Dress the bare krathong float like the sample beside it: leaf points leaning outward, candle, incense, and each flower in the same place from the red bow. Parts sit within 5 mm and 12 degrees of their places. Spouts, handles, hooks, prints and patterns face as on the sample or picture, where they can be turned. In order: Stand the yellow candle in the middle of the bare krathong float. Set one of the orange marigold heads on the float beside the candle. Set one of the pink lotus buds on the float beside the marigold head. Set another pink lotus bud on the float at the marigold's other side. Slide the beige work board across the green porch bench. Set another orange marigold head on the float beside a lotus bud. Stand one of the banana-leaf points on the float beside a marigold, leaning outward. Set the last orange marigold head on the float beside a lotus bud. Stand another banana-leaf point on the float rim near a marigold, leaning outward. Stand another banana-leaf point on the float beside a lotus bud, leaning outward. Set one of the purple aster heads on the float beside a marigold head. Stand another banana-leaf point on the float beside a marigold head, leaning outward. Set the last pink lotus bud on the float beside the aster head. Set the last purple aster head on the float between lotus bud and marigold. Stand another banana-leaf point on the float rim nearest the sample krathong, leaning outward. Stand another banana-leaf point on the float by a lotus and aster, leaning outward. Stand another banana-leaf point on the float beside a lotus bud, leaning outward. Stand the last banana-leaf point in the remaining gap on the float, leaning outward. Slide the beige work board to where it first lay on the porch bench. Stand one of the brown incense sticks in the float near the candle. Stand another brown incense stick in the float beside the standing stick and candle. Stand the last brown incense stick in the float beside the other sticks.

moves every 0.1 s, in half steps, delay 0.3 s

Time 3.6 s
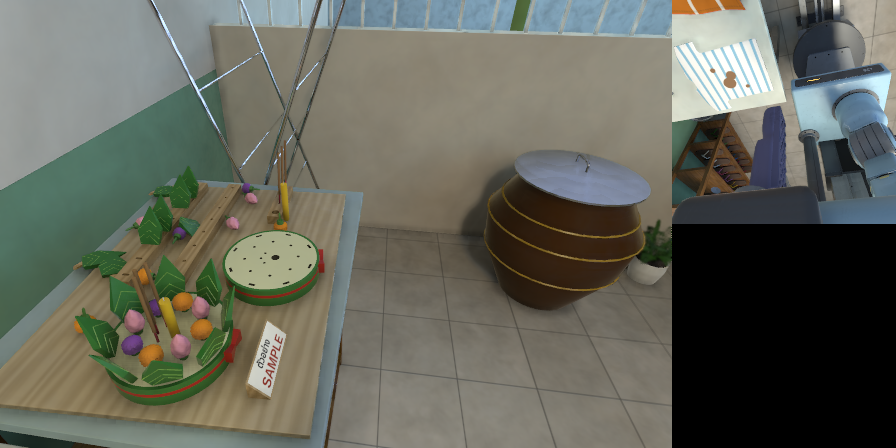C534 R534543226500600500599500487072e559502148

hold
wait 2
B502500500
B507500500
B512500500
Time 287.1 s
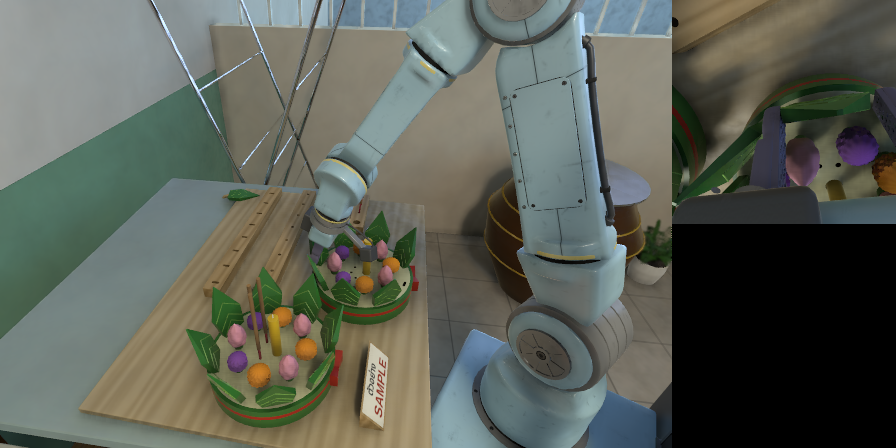C534 R493618394473595513536498593057e552505366

R503454506488500477500
R496458518485502468500
R491462525483502464500
R487464531484500460500
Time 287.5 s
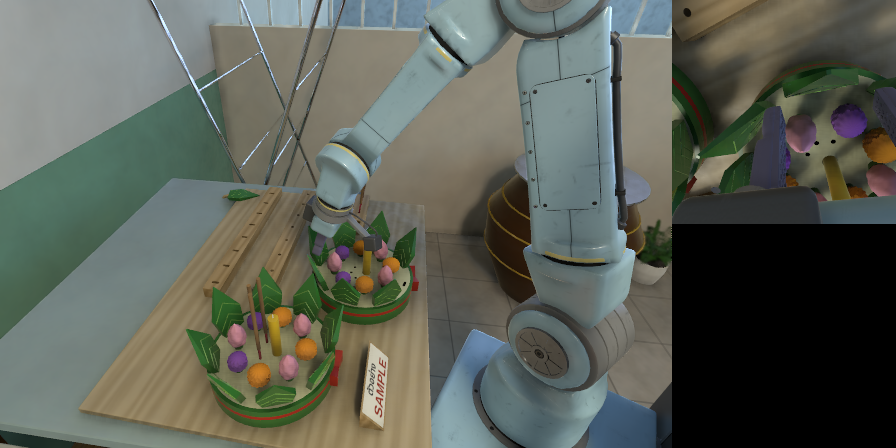C534 R494611393476596512536498593057e556503362

R486466537482500458500
R487478533483502464500
R489504525490502475500
R495516514495500485500
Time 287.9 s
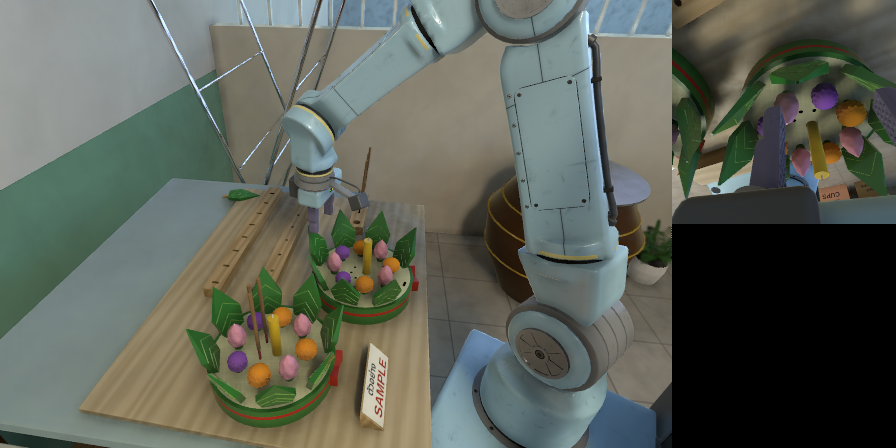C534 R493602399502600500537499593057e551506367

R497510506
hold
hold
hold
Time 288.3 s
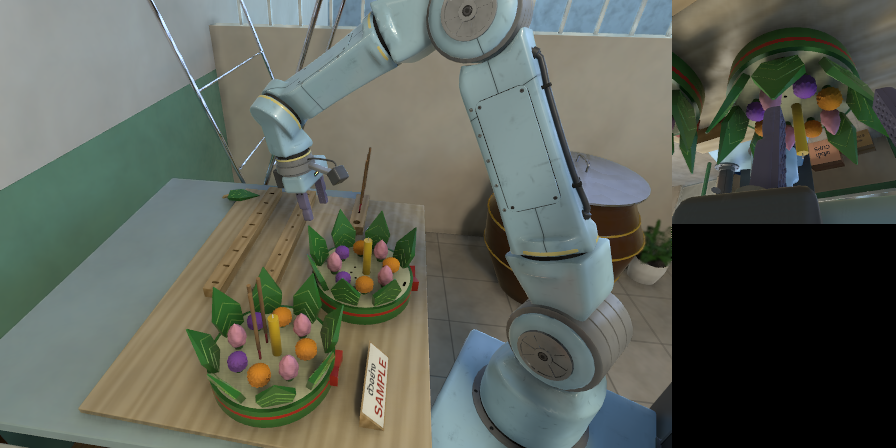C534 R490601404522597492538499593057e542512375

R500508500
R498516498
R498518498
R500516500
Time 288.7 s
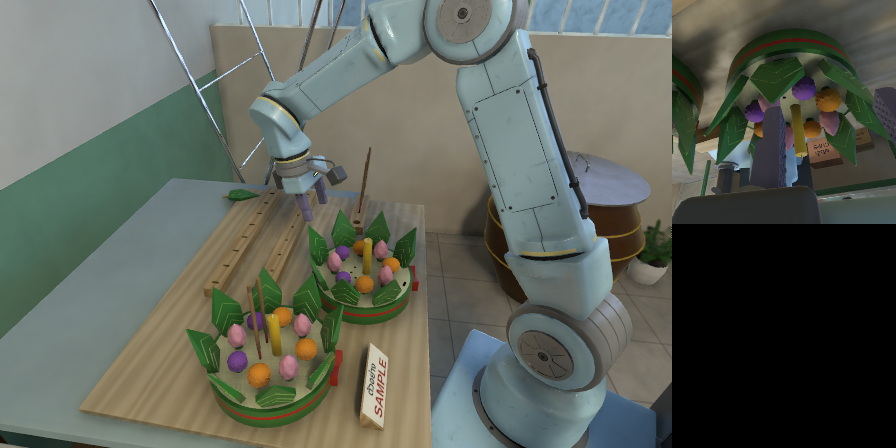C534 R490601404522597492538499593057e542512375

R502516502
R504520500
R504516500
hold
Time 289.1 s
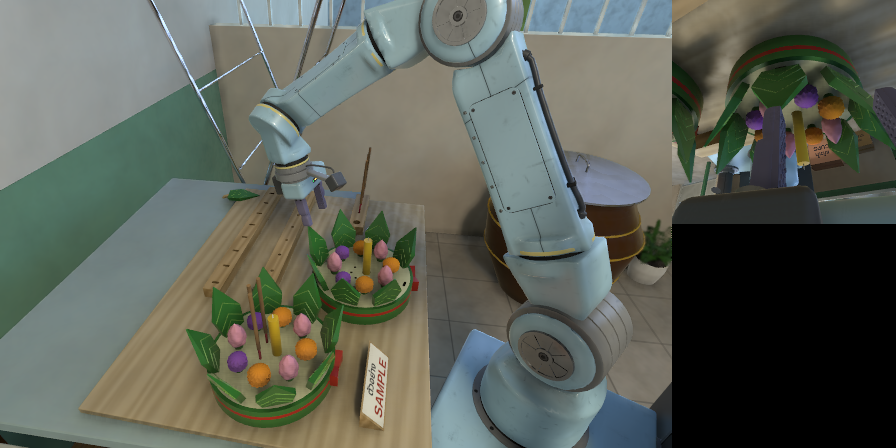C534 R490604404522597492537499593057e541513376

hold
hold
R502486502
R499468506500506500500
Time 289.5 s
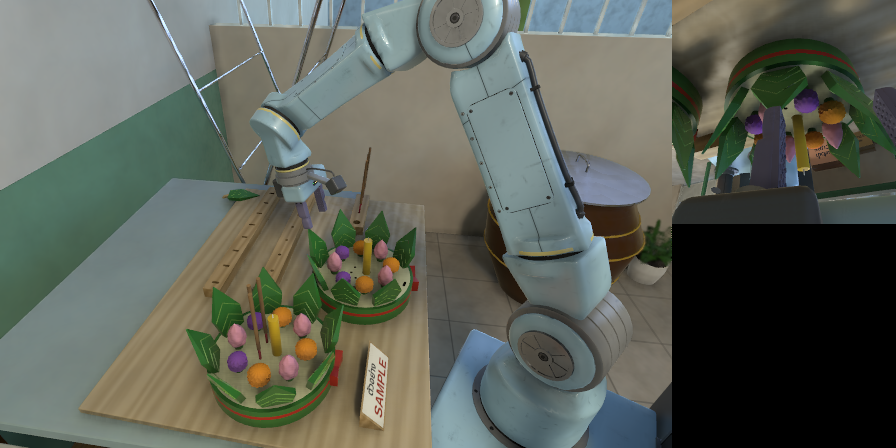C534 R490605404522597492538499593057e541513376

R490468519506520505500
R481482534511534507500
R476494544511544509500
R473502550511548513500
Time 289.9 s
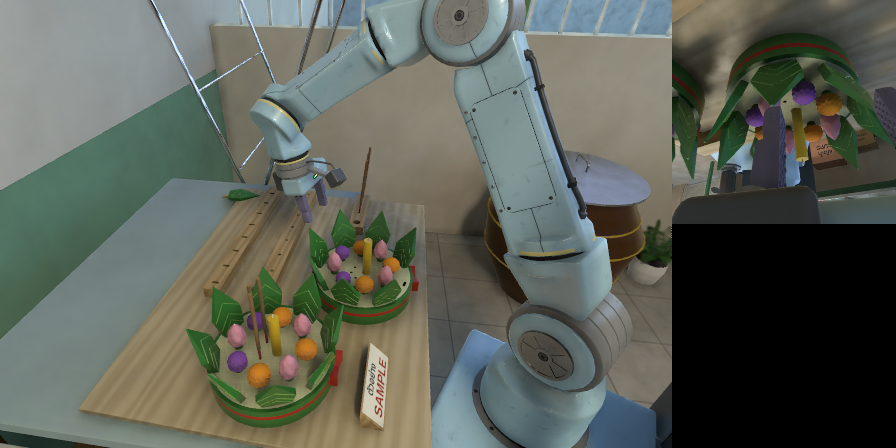C534 R490601406521597492541499591057e542513376

R473508554513550513500
R473510554511552513505
R473510552509552515500
R473512552507552515500
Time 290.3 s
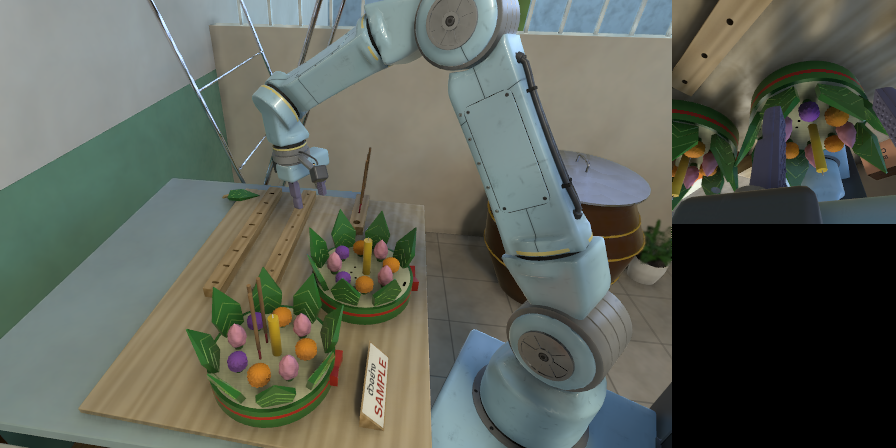C534 R484600416511599495569496572057e540514377

R473514550507552515500
R473514550505552515500
R473512550502552516500
R473514552500552518500
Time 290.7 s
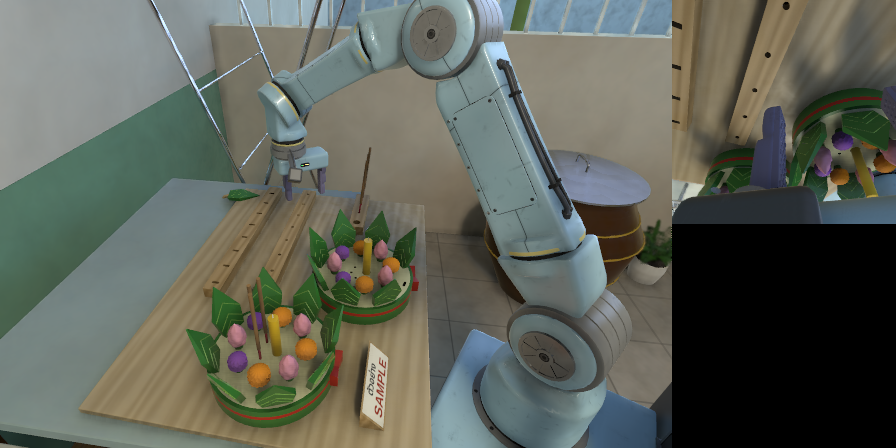C534 R478603427499600499592501540062e537517381

R473516550500550518500
R473516550498550518500
R473514550496550518500
R473514552494550518500
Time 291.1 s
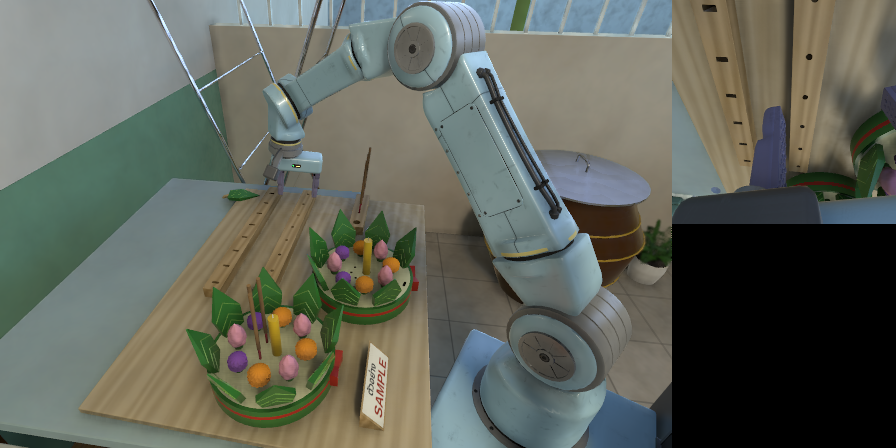C534 R472606438487599503599513501062e534522385

R473516550494550520500e491526529
R473516550492550521500
R475514550492550521500
R473516550490548521500
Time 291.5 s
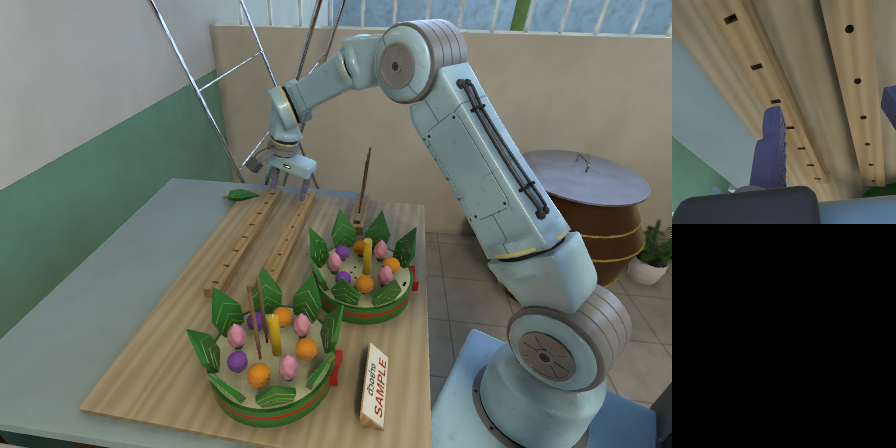C534 R466609449476597507590525464062e531527390

R471516547488546521500
R473516550486546521500
R473516548484546523500
R473516548484546523500
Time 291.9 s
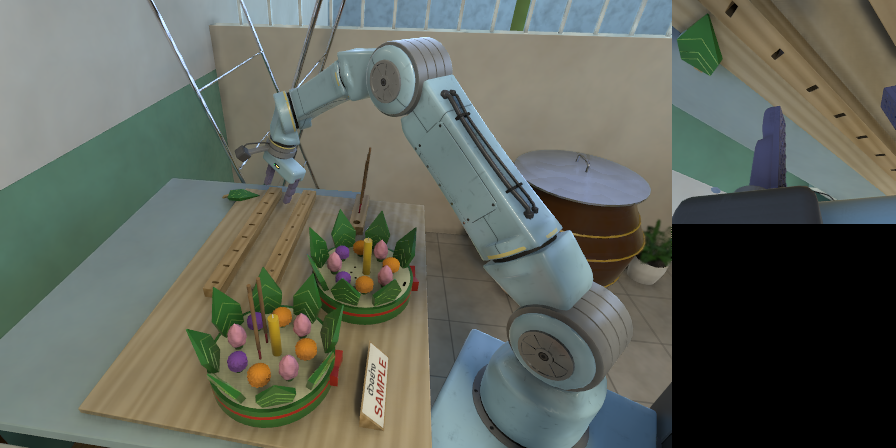C534 R460612460464593511565534432062e528534396

R473518550484546525500
R471518547482544524500
R471518547480542524500
R469520545478540524500
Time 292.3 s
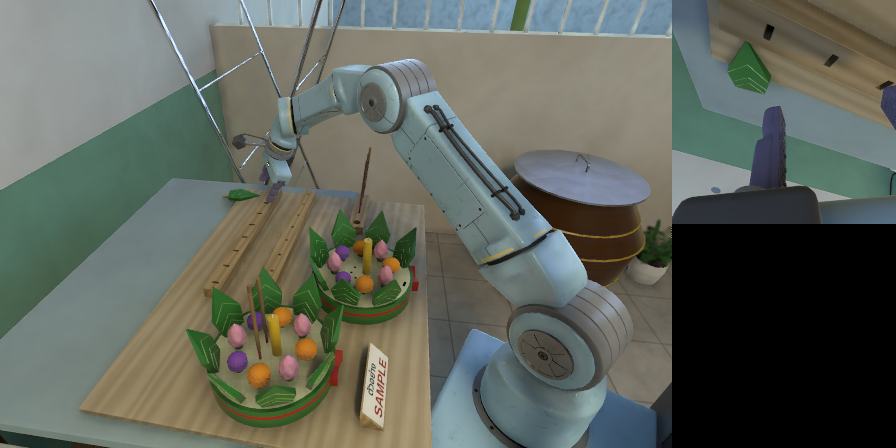C534 R454616470453587515531532410062e525542402

R470524541477540526500
R470524537478538524500
R471524529482530518500
R474524518489518513500
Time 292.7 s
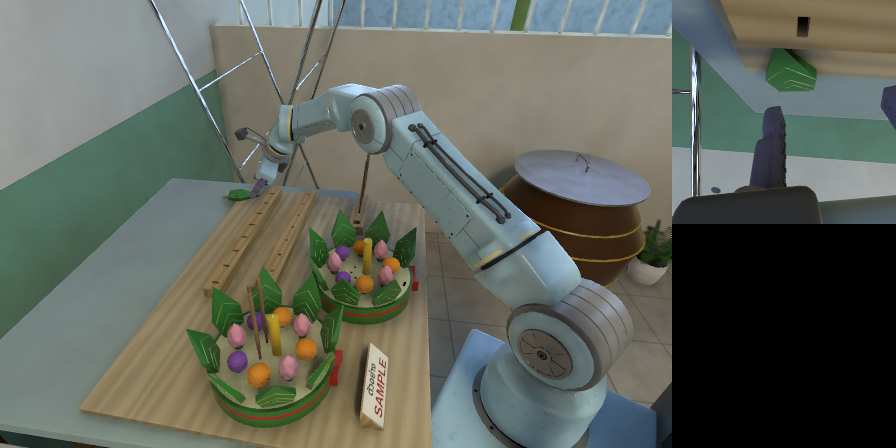C534 R448620480443580518495518402062e523553408

R485514507
R496504502500502502500
hold
hold
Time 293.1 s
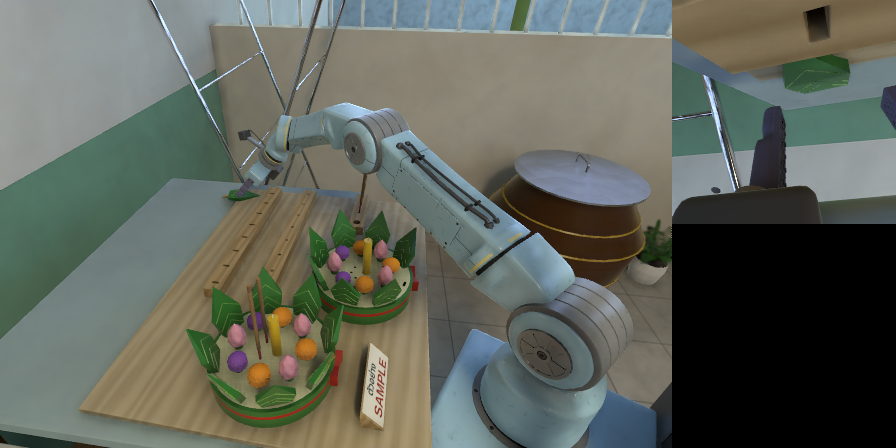C534 R442625486437575520475505403062e520565412

R493510507498498502503
R485520513494496501500
R483528510
R483524504498498502500
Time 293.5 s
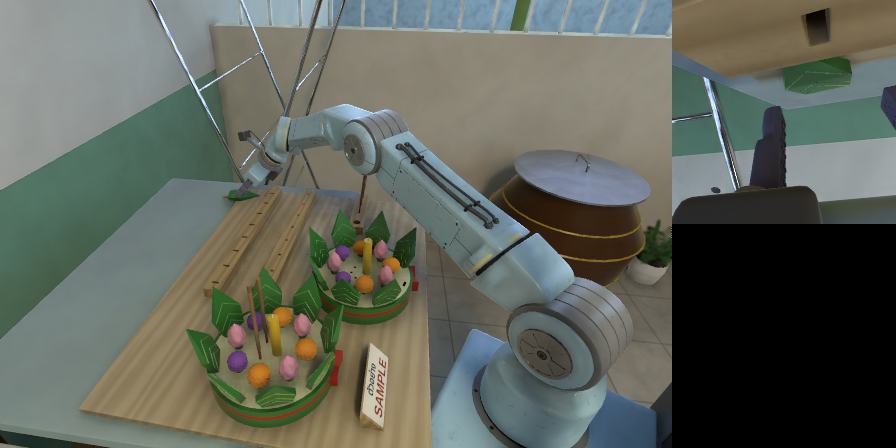C534 R441625486437575520474505403062e520565412

R483520504
R485522505
R488512499
R492508495
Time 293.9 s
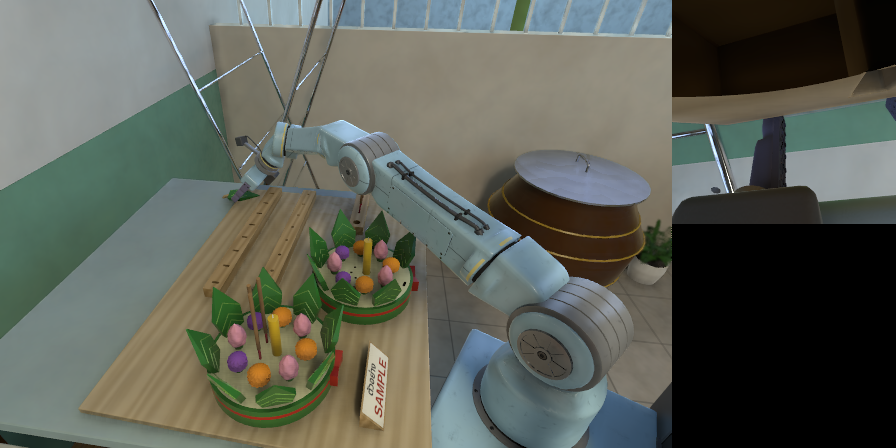C534 R438631488436575517476501403065e518577414

hold
R496508498500502498475
hold
hold
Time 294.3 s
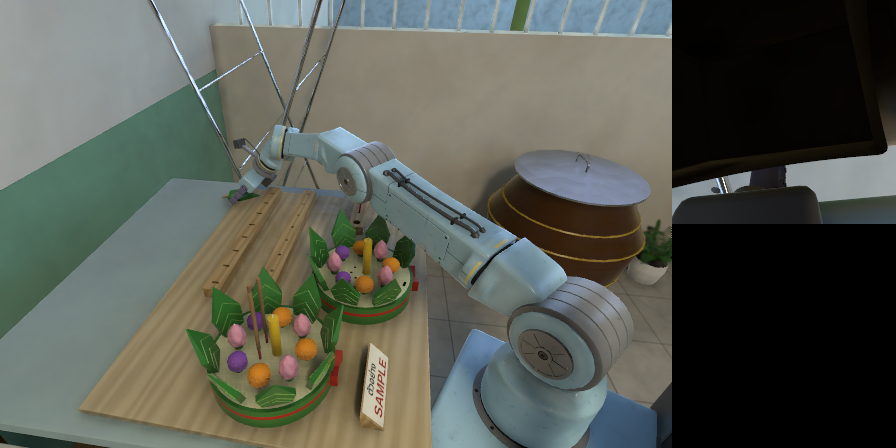C534 R436632488435575516477501403064e517582415

hold
R500508500
R500508500500500500500
hold
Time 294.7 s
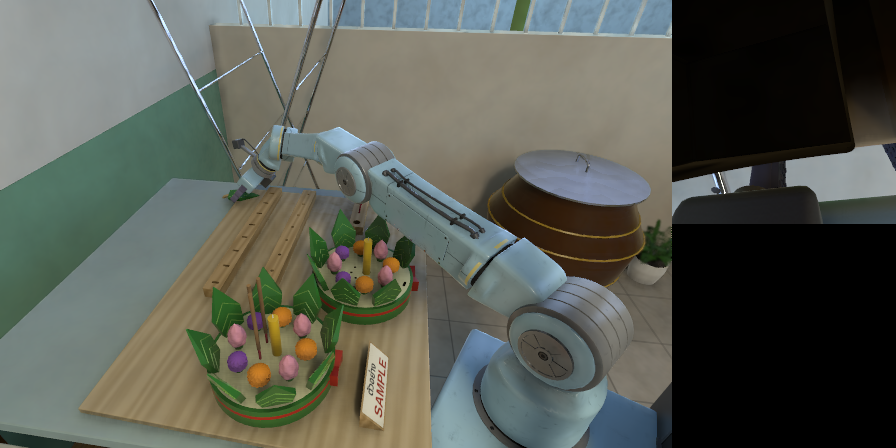C534 R436632487436575516476501403051e516581414

hold
hold
hold
R502490502500500498494
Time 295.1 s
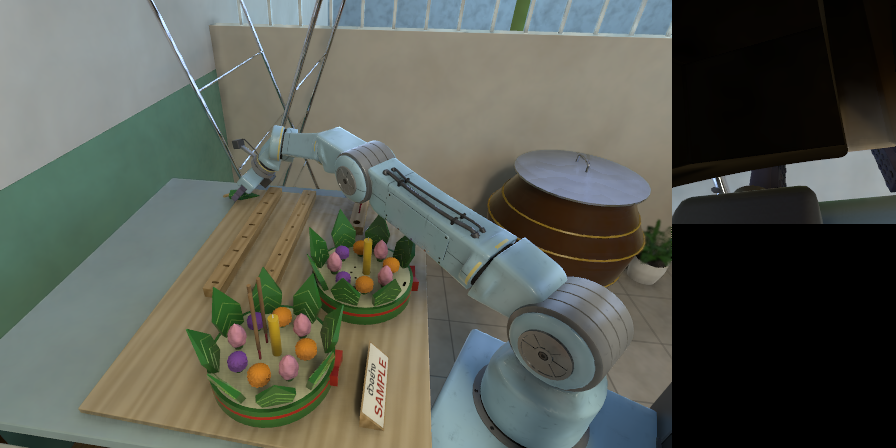C534 R436632487436575516476501403045e517581414

R500474500
R499468494500498500500
R501478492
R501490494500498498500
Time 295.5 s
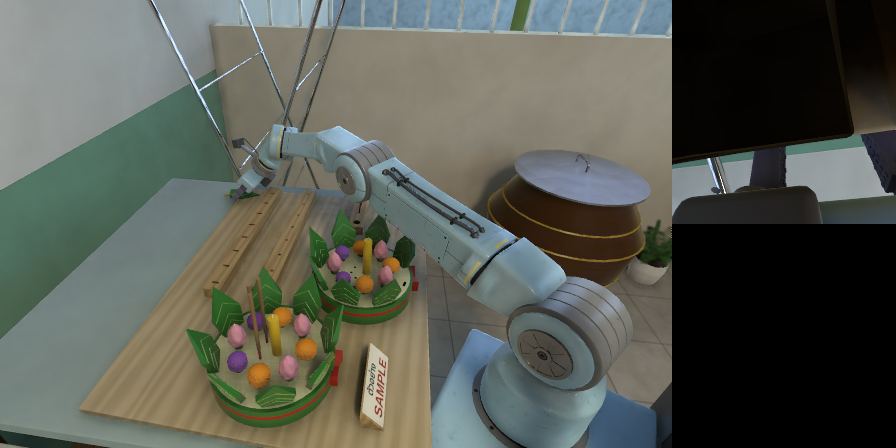C534 R436631487436575516476501403043e516581414

hold
hold
hold
R499492486500494498500
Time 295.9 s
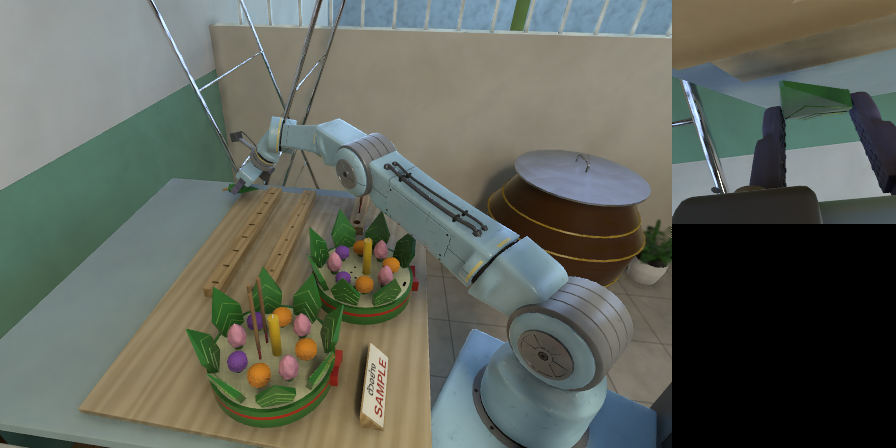C534 R436627486436576516478501403042e516577413

R499486468503488494500
R498480438503478488500
R497484411502468484500
R498486397500462484500
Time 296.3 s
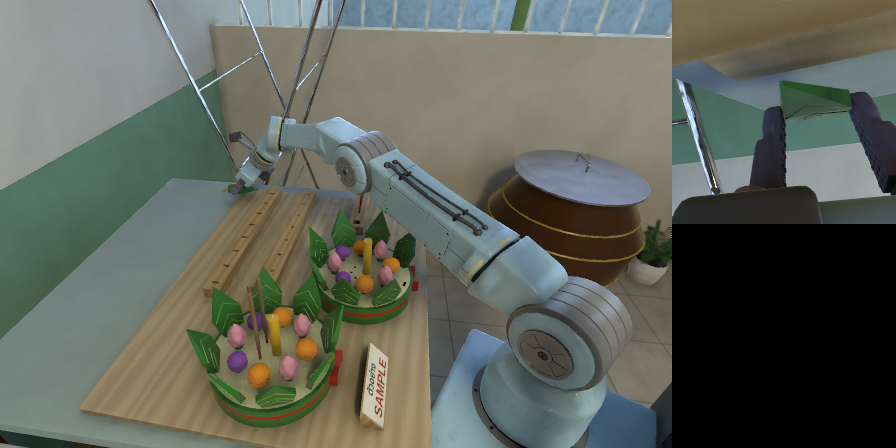C534 R436626484437576514481502402042e516576413

R498490393500460484500
R497494391499460486500
R497496389499458488500
R498498393497458490500
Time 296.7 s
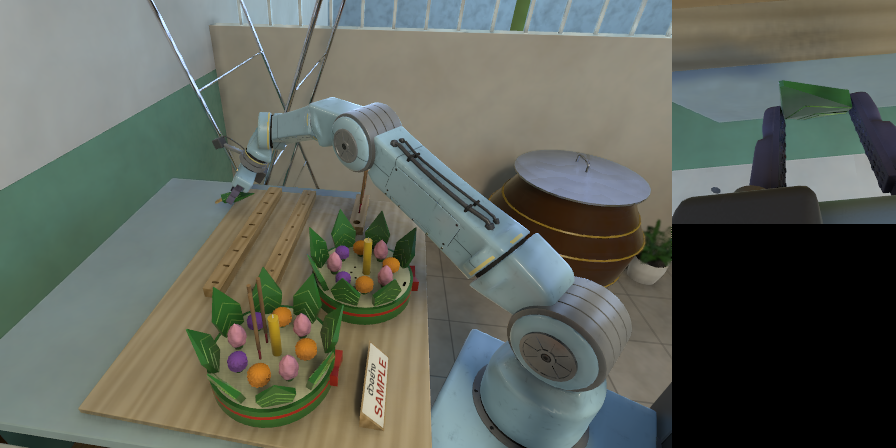C534 R435623465444583501505505400042e515560406

R497498391495458491500e501468474
R497498391495458493500e500474478
R499498391494458495500
R497498391494456497500
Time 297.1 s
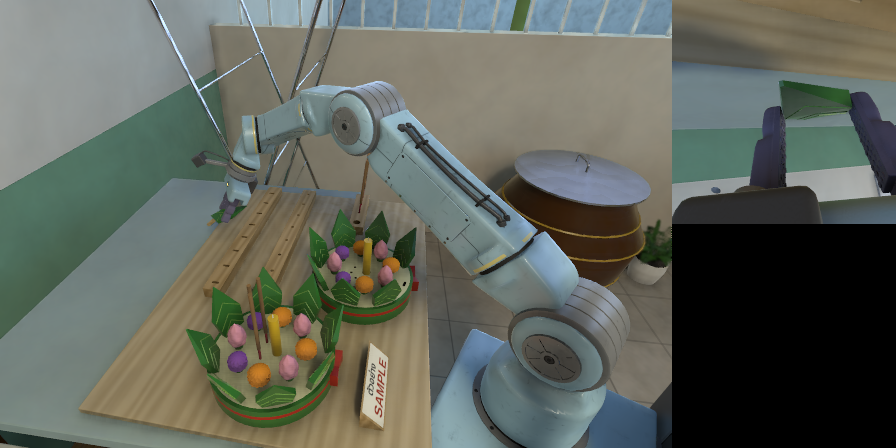C534 R435622441453587484536502407042e514550398

R496500393492458499500
R497500391490458501500
R497500391490458501500
R498500393490458503500
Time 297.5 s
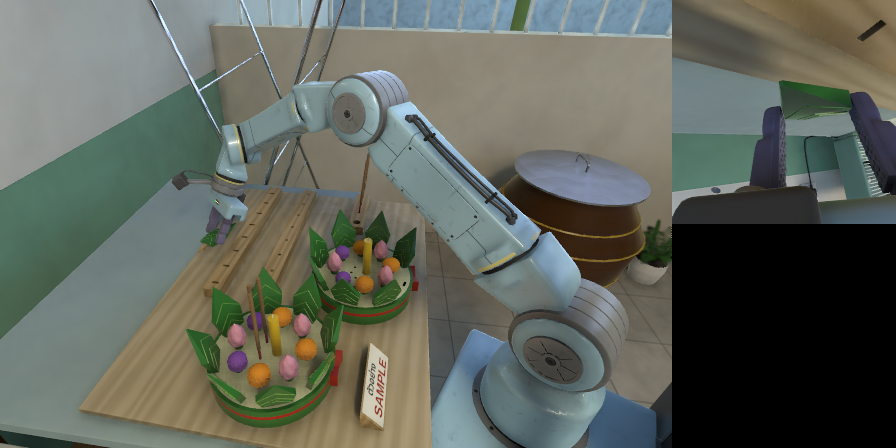C534 R434621417464587467564498423042e514544392

R498502393487458507500
R496504393485460509500
R496508393485462509500
R498512397485464511500
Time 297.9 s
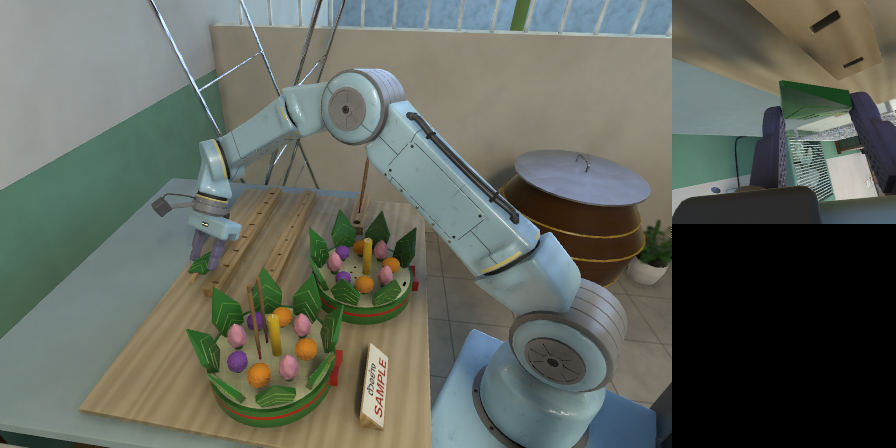C534 R434622393475583451585494447042e512542388

R499516407485466511500
R500524434489476509500
R500528460493486505500
R500518484496494504500
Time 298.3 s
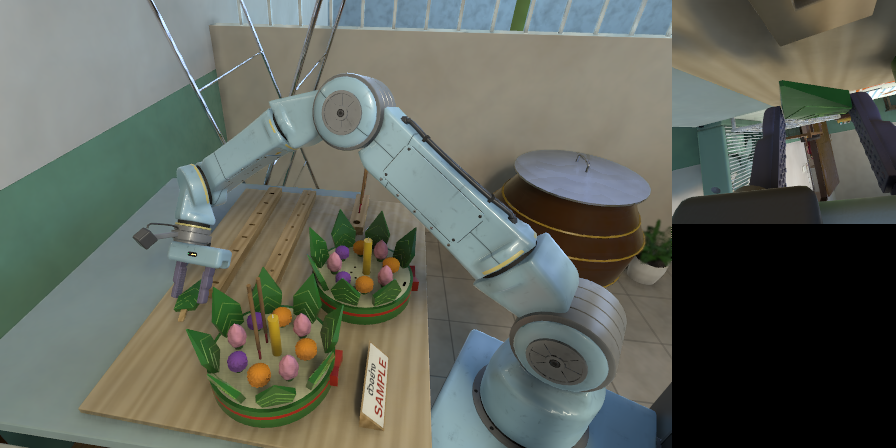C534 R433624370485576436597497474042e509543385

R498506496
R500500500500500500500
R500500500
R500502500
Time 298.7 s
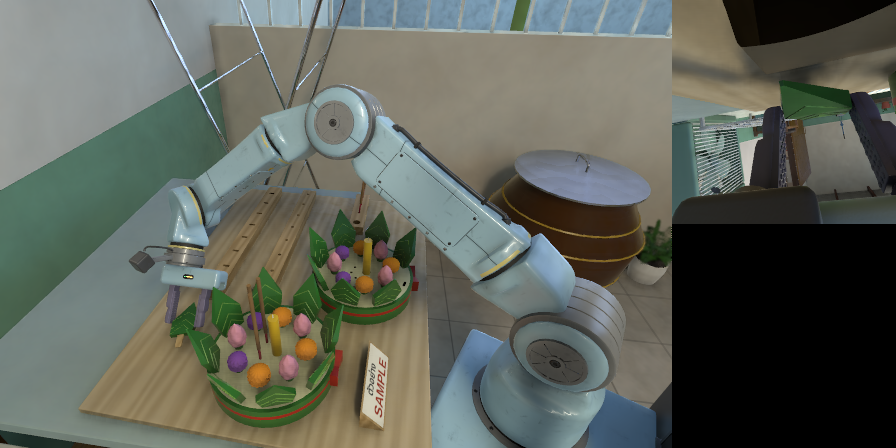C534 R433628363489572431599500484042e506547385

R500508502
R500514500502500500500e499508508
R500516500
R502514502502498500500
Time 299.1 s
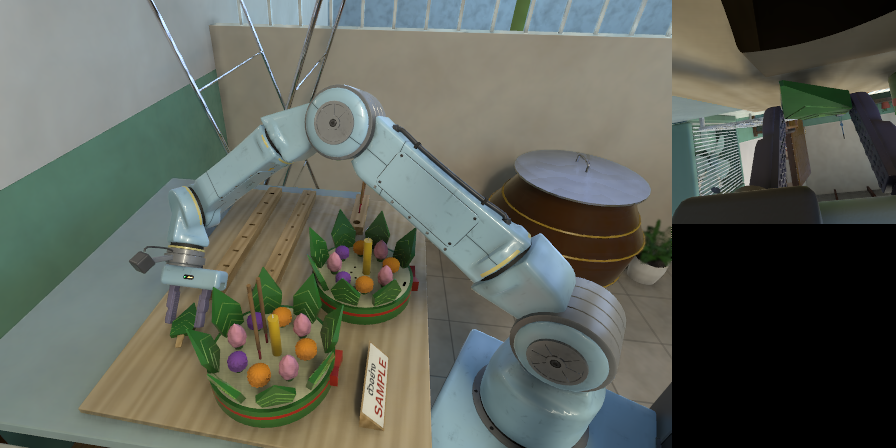C534 R433629362489572431599500484042e506548385

R500512500
R500506500500500500520
R494502501
R490500503
